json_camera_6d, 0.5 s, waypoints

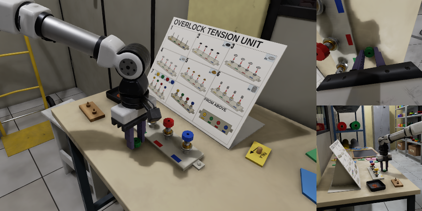R -61 94 584, -3 85 53, -67 38 -64, 28. Camera 417, 3 -84 -54
{"arm": {"position": [-0.061, 0.094, 0.584], "rotation": [0.746, 0.373, -0.552, -0.666, 0.379, -0.643], "gripper": 0.028}}

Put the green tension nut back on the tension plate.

{"arm": {"position": [-0.042, 0.012, 0.569], "rotation": [0.801, 0.337, -0.495, -0.598, 0.413, -0.687], "gripper": 0.021}}
